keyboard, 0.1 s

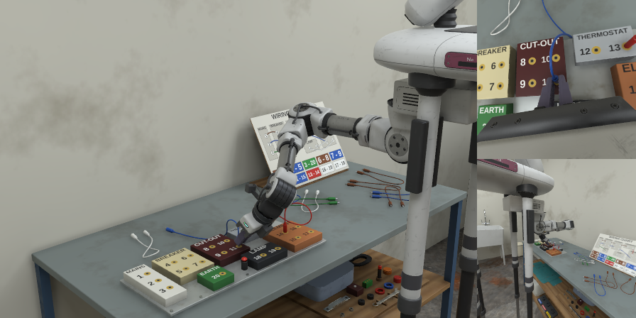R -6 712 1512, -48 77 41, 65 0 76, 10. Base. Camera 772, -1 30 95, 100 2 0

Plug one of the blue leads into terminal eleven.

> a1 f1 x10
